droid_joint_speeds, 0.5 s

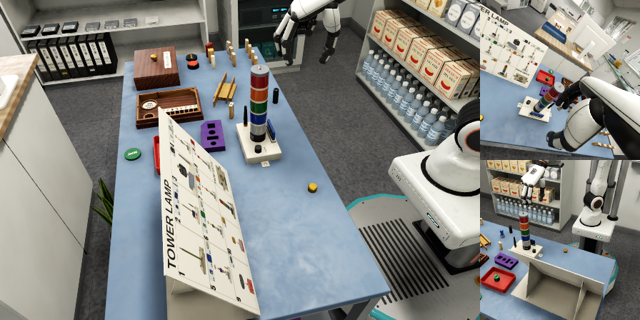R joints 44 -16 108 2 64 -51, 449 -266 295, 0 -1 -100, 95 -30 0, 70, tips 21 22 177, 34 111 178, 9 115 178, -14 57 93, -30 55 84. Torso joints 355. Base. Camera 806 457 710, -16 -68 -71, -97 25 -2

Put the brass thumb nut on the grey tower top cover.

[0.27, -0.10, 0.32, 0.37, 0.32, -1.23, 0.64, 0.000, 0.009, 0.000, 0.000, -0.014, 0.000, 0.000, -0.020, 0.000, 0.000, 0.000, 0.000, 0.000, 0.000, 0.000, 0.000, 0.000, 0.000, 0.000]
